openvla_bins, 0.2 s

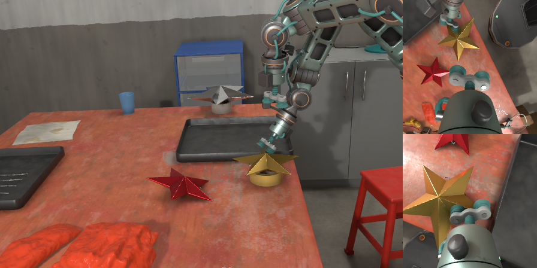R 201 48 1400, -53 84 14, -47 -43 77, 0. L 196 -82 1182, 8 88 46, 65 31 -70, 40. Camera 639, -7 -93 -36

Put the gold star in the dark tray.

127 130 128 127 128 128 0 128 128 128 128 128 128 255
